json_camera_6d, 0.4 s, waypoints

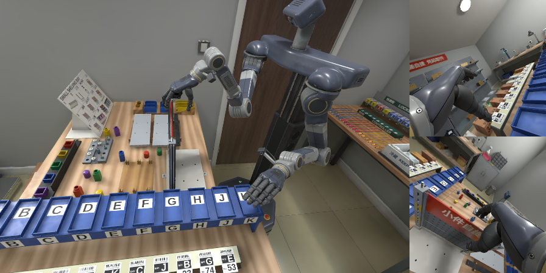R -109 -120 814, -19 80 57, -96 -3 -28, 74, tips 15 4 125, 23 92 126, 6 94 126, -10 40 66, -21 39 60. L 149 204 645, -63 77 -7, 32 34 88, 96, tips 15 12 123, 21 -106 124, 4 -106 125, -13 -107 122, -28 -104 102. Base. Camera 1610, 10 -79 -61
{"right": {"position": [-0.109, -0.120, 0.814], "rotation": [0.202, 0.603, -0.772, -0.961, -0.030, -0.275], "gripper": 0.074, "thumb": [0.015, 0.004, 0.125], "index": [0.023, 0.092, 0.126], "middle": [0.006, 0.094, 0.126], "ring": [-0.010, 0.040, 0.066], "little": [-0.021, 0.039, 0.060]}, "left": {"position": [0.149, 0.204, 0.645], "rotation": [-0.704, -0.537, 0.464, 0.323, 0.340, 0.883], "gripper": 0.096, "thumb": [0.015, 0.012, 0.123], "index": [0.021, -0.106, 0.124], "middle": [0.004, -0.106, 0.125], "ring": [-0.013, -0.107, 0.122], "little": [-0.028, -0.104, 0.102]}, "base": [0.000, 0.000, 0.000]}

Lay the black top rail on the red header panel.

{"right": {"position": [-0.058, -0.143, 0.896], "rotation": [0.203, 0.600, -0.774, -0.960, -0.035, -0.279], "gripper": 0.042, "thumb": [0.015, 0.020, 0.125], "index": [0.023, 0.076, 0.126], "middle": [0.006, 0.075, 0.126], "ring": [-0.010, 0.040, 0.066], "little": [-0.021, 0.039, 0.059]}, "left": {"position": [0.149, 0.204, 0.646], "rotation": [-0.704, -0.536, 0.465, 0.323, 0.342, 0.883], "gripper": 0.096, "thumb": [0.015, 0.012, 0.123], "index": [0.021, -0.106, 0.124], "middle": [0.004, -0.106, 0.125], "ring": [-0.013, -0.107, 0.122], "little": [-0.028, -0.104, 0.102]}, "base": [0.000, 0.000, 0.000]}
